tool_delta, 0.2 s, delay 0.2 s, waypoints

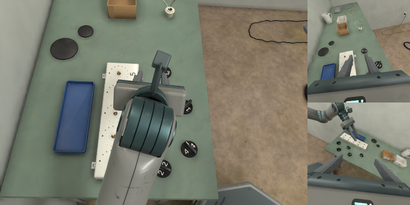R 315 326 413, -73 67 -13, -29 -13 95, 128. L 26 490 313, 6 67 74, 100 0 -9, 46. Camera 647, 6 89 45, 100 -6 0

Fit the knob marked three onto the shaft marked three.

R501499501500500500500 L513518562491498508500
